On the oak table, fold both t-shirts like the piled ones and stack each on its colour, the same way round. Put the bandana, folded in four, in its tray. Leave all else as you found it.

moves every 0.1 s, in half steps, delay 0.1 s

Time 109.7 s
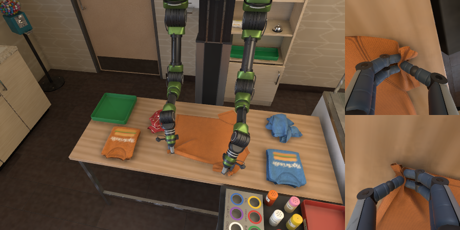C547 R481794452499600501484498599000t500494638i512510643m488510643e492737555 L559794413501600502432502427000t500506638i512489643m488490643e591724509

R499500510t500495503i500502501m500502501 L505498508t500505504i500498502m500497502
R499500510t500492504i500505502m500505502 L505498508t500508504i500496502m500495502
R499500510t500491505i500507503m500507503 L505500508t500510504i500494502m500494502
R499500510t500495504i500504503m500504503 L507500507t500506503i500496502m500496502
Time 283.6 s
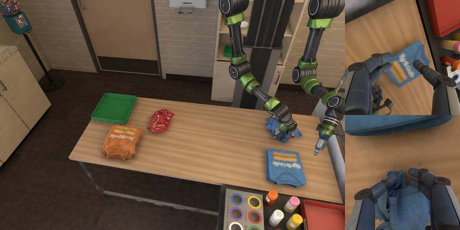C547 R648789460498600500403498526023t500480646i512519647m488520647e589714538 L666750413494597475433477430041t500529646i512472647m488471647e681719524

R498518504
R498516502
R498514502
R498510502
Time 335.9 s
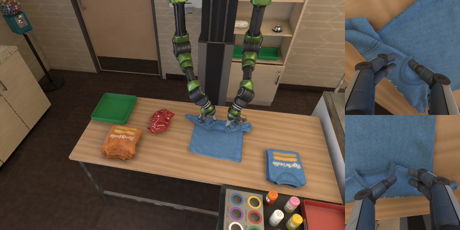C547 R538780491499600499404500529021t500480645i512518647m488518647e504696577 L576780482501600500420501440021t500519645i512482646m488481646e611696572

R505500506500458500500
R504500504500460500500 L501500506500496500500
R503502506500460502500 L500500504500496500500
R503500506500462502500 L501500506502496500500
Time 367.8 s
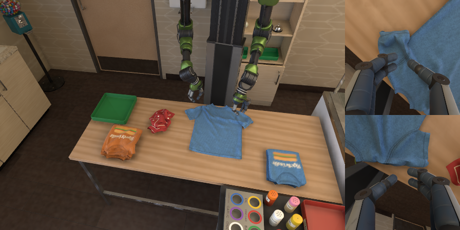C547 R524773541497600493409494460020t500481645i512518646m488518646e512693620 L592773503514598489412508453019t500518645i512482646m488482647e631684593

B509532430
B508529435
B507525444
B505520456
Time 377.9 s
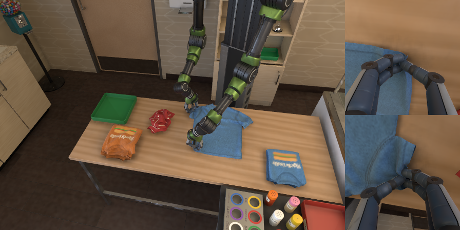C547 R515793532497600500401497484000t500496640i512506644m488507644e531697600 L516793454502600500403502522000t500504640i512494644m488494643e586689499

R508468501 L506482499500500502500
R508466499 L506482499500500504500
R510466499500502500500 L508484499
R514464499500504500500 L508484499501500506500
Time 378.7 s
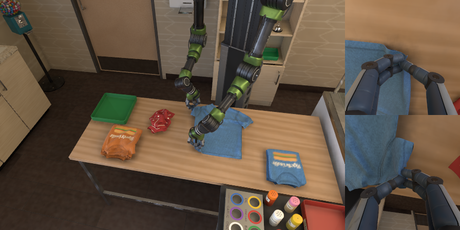C547 R518783531497600501401497488000t500496640i512506644m488507644e532697604 L518788453498600500403498523000t500504640i512494644m488494643e591692502

R539462492501514508500 L514486499503500510500
R543466492501516508500 L514488499501500510500
R545472492501516508500 L514490499501500510500
R549476492501516508500 L516492497501500510500
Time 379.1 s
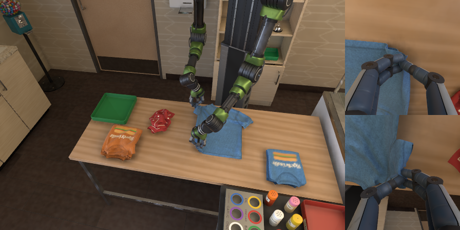C547 R524776530493600502400493496000t500496641i512506644m488507644e533696608 L520786453493600502403493523000t500504640i512494644m488494643e594693504

R551478489501516510500 L518494496503500512500m500517492
R553480489499518510500 L518494496503500512500
R555482489499518510500 L518494496503500514500
R555486489499518510500 L518494496503500514500i500518491
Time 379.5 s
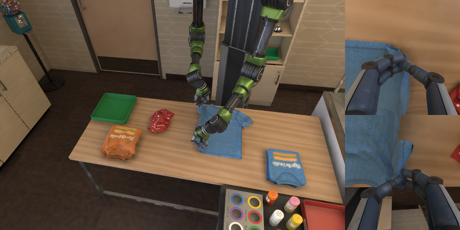C547 R532773528487599503401487505000t500496641i512506644m488507644e531696611 L522785452487599503403487522000t500504640i512494644m488495644e597693505

R555490491499518512500 L518496498503500514500
R555494489499518512500 L516498499503500514500
R555500489499518512500 L516500499503500514500
R555506489497518512500 L516502497503500514500m500517491
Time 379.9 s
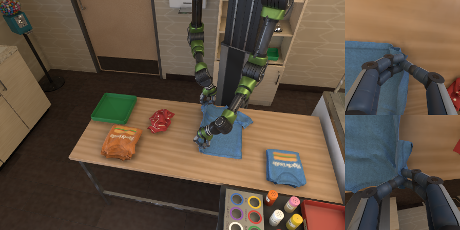C547 R540771526481598505403481515000t500496640i512506644m488507644e529696611 L525785451480598505405479522000t500504640i512494644m488495644e599694506

R553510489497518512500 L516504497503500514500t500480488
R553514489497516512500 L516504497503500514500
R551516489497516512500 L516506499503500514500
R549518492497516512500 L516506499503500514500
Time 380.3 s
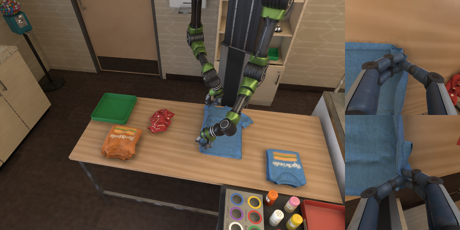C547 R548772524475597506407474524000t500496640i512506644m488507644e527696607 L527785451473596507407472522000t500504640i512494644m488495644e600694506

R547520492497516512500 L516506499501500514500
R543522492497514512500 L516506499501500514500
R542524494497514512500 L514508499503500514500
R538526495497514512500 L514508499503500514500
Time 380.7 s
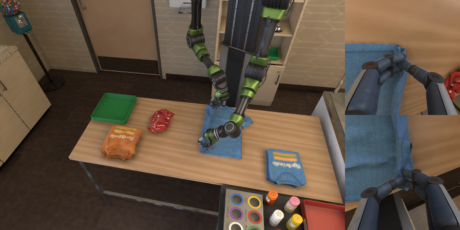C547 R556776522468594508412467533000t500496640i512506644m488507644e528697601 L529787450464593508409463521000t500504640i512494644m488495644e602694505

R536530495497512510500 L512510499503500512500
R532532495497512510500 L512510499503500512500
R530534495497510510500 L510510499503500512500
R526532496497510508500 L510510499503500512500
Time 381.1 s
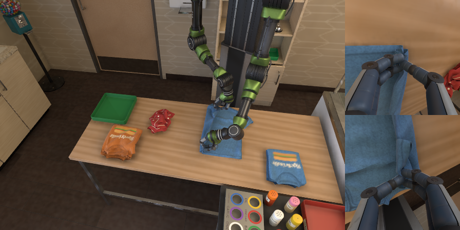C547 R562781521462592509417462540000t500496640i512506644m488507644e530697595 L531788450458590510412457520000t500504640i512494644m488495644e601693502

R524530498497510508500 L510510499501500510500
R520528498497508506500 L508510499501500510500
R516526499499508506500 L506510501501500508500
R512518499 L504506502
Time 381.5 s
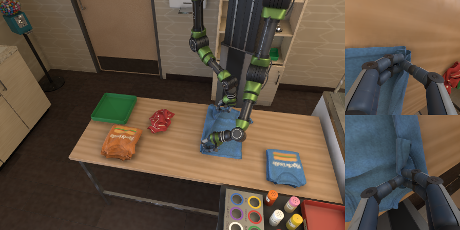C547 R565785520459590510420459544000t500496640i512506644m488507644e532697592 L532790450453588511414452520000t500504640i512494644m488495644e601693499

hold
hold
R500500502498500500500
hold
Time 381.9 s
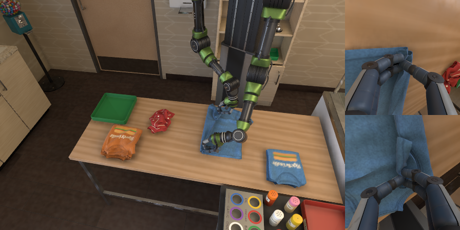C547 R566788520457590510422457546000t500496640i512506644m488507644e534696590 L533791449451587511416450520000t500504640i512494644m488495644e601692497

hold
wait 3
L498500504
hold
hold
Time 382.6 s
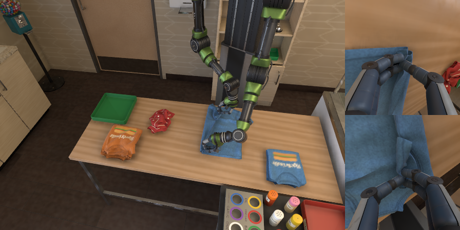C547 R566788520457590510422458546000t500496640i512506644m488507644e534697590 L533791450452587511416450520000t500504640i512494644m488495644e601692497

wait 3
R502500502 L504500500
R502502502 L506502499
R502504502 L508502499
R502504502t500518489i500483491m500483491 L508502501t500482490i500517492m500516492
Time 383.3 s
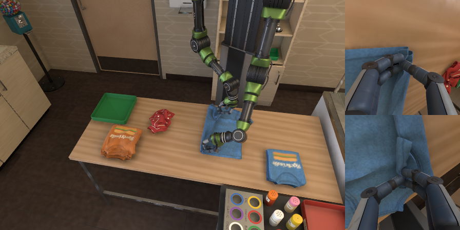C547 R566788520457590510422458546000t500496640i512506644m488507644e534697590 L533791449452587511416450520000t500504640i512494644m488495644e601692497

R504502502t500516491i500484493m500485493 L508500501t500484491i500515493m500514493
R504500502500500498500t500515492i500485493 L508498501500500498500t500486493i500514494m500513494
R504500502500500496500t500510496i500490496m500490496 L508496501500500496500t500491496i500509496m500508496
R504500502499500492500t500497501i500502500m500501500 L506494499499500492500t500503502i500499500m500498500
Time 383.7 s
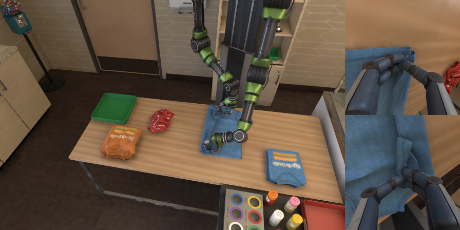C547 R567788520457590510422458546000t500495641i512506644m488507644e534696589 L534792449452587511415450520000t500504641i512494644m488495644e601692497

R504500502497500490500t500487504i500510502m500510502 L504494500497500490500t500513504i500490502m500490502
R506498501497500490500t500487504m500509502 L504492502497500488500t500513504
R508498501497500488500t500487504i500511502m500511502 L504492502497500486500t500514503i500489502m500489502
R508498499497500486500t500494502i500506501m500506501 L508492501497500484500t500507501i500494501m500494501
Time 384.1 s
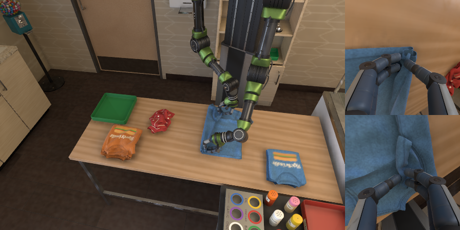C547 R568789520461592509420462546010t500486644i512513646m488513646e533697590 L535791449456589511413455520009t500513644i512487646m488487646e602693499

R510500499497500484500t500497500 L510494499494500480500t500503500i500497500
R514500499494502480500 L514494499494500478500
R522498498494500476500 L518496498494500472500
R526498496494500472500 L522494496493500468500
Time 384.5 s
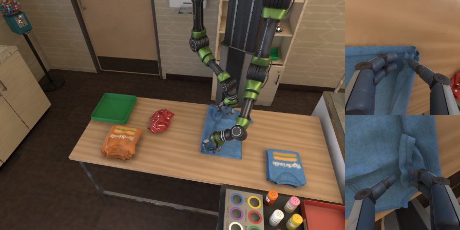C547 R569789519469595507417469547022t500480645i512519647m488519647e532697592 L537790449465593509409464521021t500520645i512482647m488482647e603694503

R530498493494500472500 L524494496491500467500
R532498493494500472500 L528492496491498469500
R534492493494502474500 L528490496493500470500
R534486493494502476500i500499500m500499500 L530486495494500474500m500501500
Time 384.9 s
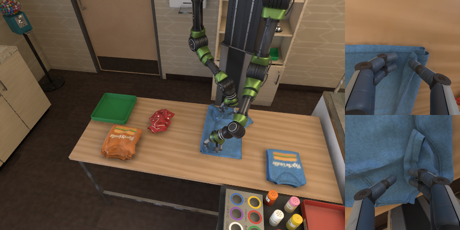C547 R574788518483598504414483548022t500480645i512519647m488519647e531697594 L541790448481598505404480522021t500520645i512481646m488482647e604695507

R533480491494502480500t500501500i500500499 L532484493494500478500t500497499i500503499m500503499
R535476489497504484500i500500499 L534482493496500482500t500499500i500501500m500501500
R539474489497504488500i500501500 L537478491497500486500t500497499i500502499m500503499
R545474486497504492500 L543476488497500490500t500500501i500500501m500499501
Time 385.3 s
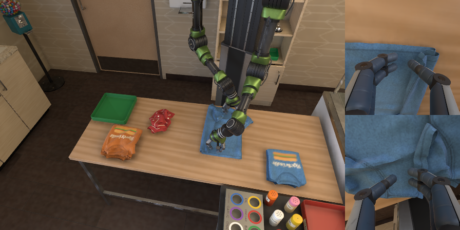C547 R580786516494600502413494549021t500480645i512518646m488518647e530697595 L546788446493600502403493523018t500518645i512483646m488483646e605695509

R549474486497506494500i500500501 L551474487t500499500i500501500m500502500
R553474483498506496500i500499500 L557474487499500494500t500495499i500504499m500504499
R553474483500506496500 L559474487t500501500i500499500m500499500
R555476483500506496500 L559476485500500496500t500501501i500499501
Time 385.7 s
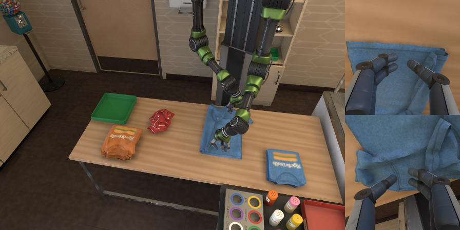C547 R587782514498600500415498552021t500481645i512519647m488518647e532697593 L553784444498600501403498523015t500517645i512484646m488485646e607696512

R553482481500508498500 L557480485i500498501
R549486484 L555486487m500499500
R545492484500506498500 L551490487
R541496486500506498500 L547494490
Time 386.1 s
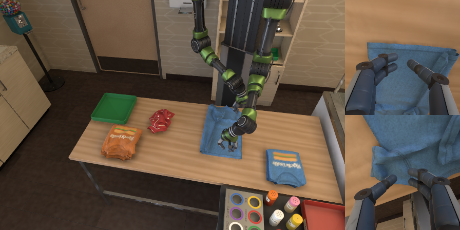C547 R595779510499600500417499555021t500481645i512518646m488518647e535696588 L562781441499600500403499523018t500518646i512483647m488483646e609696513

R541498488500506500500 L543496490
R539500489500506500500 L541498490
R537500489498506500500 L539500490
R533504489 L537502493
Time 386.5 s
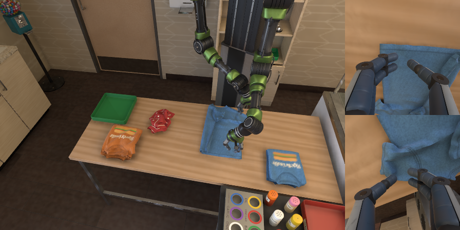C547 R602779508500600501418499558021t500481645i512518646m488518647e539695584 L570780439499600500403499523017t500518646i512483647m488483646e610696514

R531506489498504500500 L536506493
R531508489500504500500 L534508493
R529512491500506500500 L532510493
R525514492 L528512496
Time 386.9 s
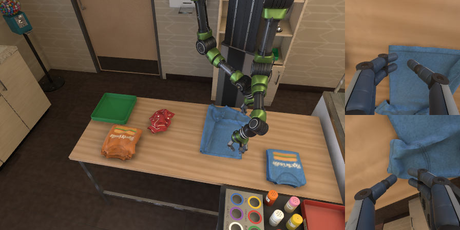C547 R607780506500600500420500560021t500481645i512518646m488518647e543694580 L576781438499600501403499523017t500518646i512483647m488483646e610696513

R518510496 L520508498
R510506499
L504500502
hold
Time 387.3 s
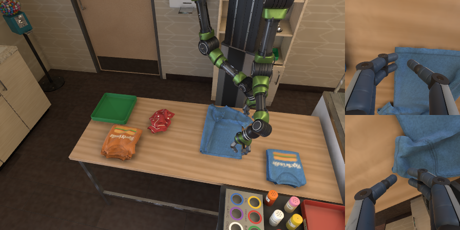C547 R610782504499600500421499561021t500481645i512518646m488518647e546693577 L579783437499600501403499523017t500518646i512483647m488483646e611696512

hold
R500510502 L498510502498500498500
R500522500500500502500 L498518504498500496500
R502530500502500502500 L499526506
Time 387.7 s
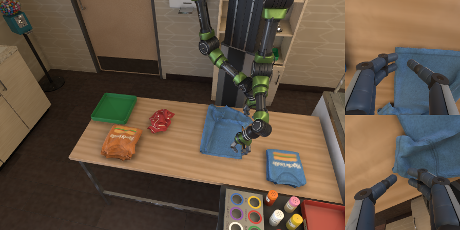C547 R611783504499600500421499561021t500481645i512518646m488518647e546693576 L579784437500600500403500523017t500518646i512483647m488483646e611696512

R502532500 L498526504500500496500
R502530502502500502500 L498526504
R502528502 L498524504
R500526502 L498522504
